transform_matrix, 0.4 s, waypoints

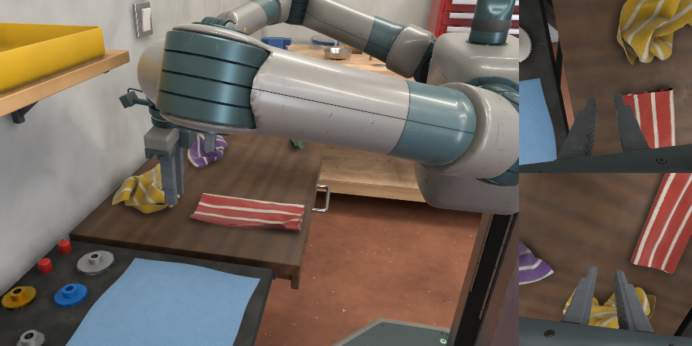R 610 -60 931, 9 7 -99, -16 99 5, 26. L 624 144 901, 7 -10 -99, 1 -99 10, 26. Base. Camera 297 859 1333, 18 -88 -45, -98 -20 1
right matrix: -0.983 -0.162 0.090 0.610 -0.156 0.986 0.067 -0.060 -0.099 0.052 -0.994 0.931; gripper: 0.026
left matrix: 0.998 0.009 0.067 0.624 0.015 -0.995 -0.102 0.144 0.066 0.103 -0.993 0.901; gripper: 0.026
base: 0.000 0.000 0.000

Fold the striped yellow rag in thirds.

right matrix: -0.917 -0.353 0.187 0.719 -0.337 0.935 0.109 -0.044 -0.213 0.037 -0.976 0.928
left matrix: 0.950 0.061 0.306 0.647 0.096 -0.990 -0.100 0.129 0.297 0.124 -0.947 0.894
